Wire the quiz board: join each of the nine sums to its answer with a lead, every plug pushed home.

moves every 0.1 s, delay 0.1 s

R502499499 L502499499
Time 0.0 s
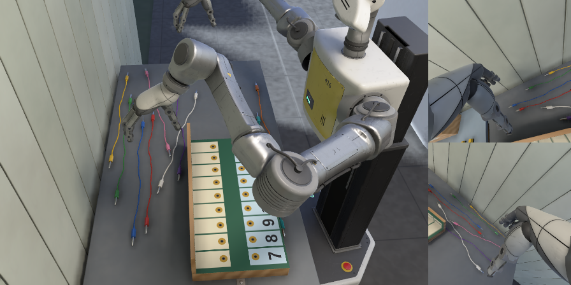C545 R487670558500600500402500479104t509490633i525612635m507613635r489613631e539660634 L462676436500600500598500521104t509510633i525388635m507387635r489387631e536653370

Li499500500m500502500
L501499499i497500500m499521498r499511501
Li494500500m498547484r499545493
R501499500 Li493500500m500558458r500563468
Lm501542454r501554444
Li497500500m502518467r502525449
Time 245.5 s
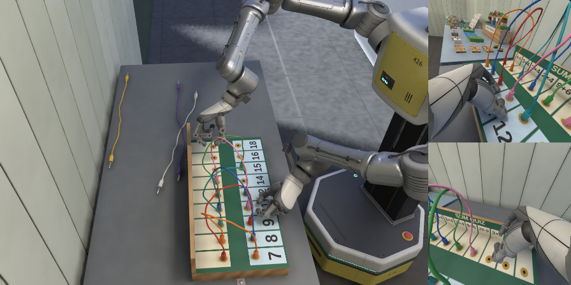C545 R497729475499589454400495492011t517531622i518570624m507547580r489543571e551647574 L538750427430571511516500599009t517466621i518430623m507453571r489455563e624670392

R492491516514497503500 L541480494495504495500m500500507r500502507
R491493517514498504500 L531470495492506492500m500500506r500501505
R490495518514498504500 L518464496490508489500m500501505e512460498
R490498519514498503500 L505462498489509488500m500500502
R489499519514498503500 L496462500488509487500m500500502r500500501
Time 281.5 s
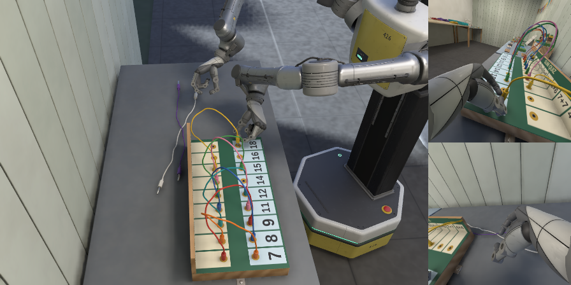C545 R494735548502570429400500498011t516531622i518570624m506547580r489543571e546652650 L524748498442568455443506582000t518460621i520440624m507452568r489454560e579672485

Lt501481492
Lt501481492
Lt501481492
L499502497t501489496i502512494
L500501498t500498499i500502499e499499503
L501501499501503500500t500501500i500499500e499494503
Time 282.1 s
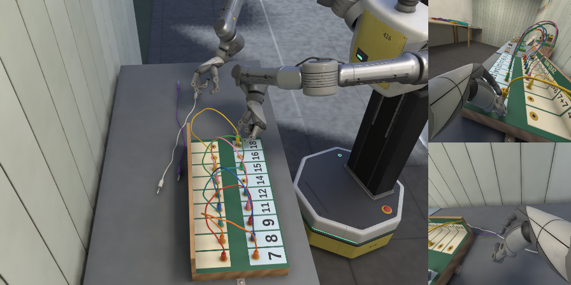C545 R494735548502570429400500498011t516531622i518570624m506547580r489543571e546652650 L524748498442568455443506582000t518460621i520440624m507452568r489454560e579672486

L500500498501510500500e501487497
L500499496501516500500t500502500i500498500
L500498496502518500500i500498500
L500498496502518500500t499504500i499495500
L500499497501517499500t499507501i499491500m500501505r500502504
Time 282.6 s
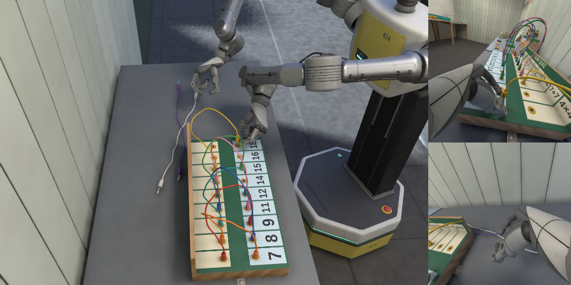C545 R494735548502570429400500498011t516531622i518570624m506547580r489543571e546652650 L523748497433568471464504593002t518462621i520437624m507452568r489454560e581663479

L499498498501517499500t499508501m500501506r500501506
L500499498501518500500t499505501i499496500m500500506r500500507
L502499497501518500500m500500507r500501506
L502498498501517499500t500499500m500500506r500501505
L501498498501517499500t500499500
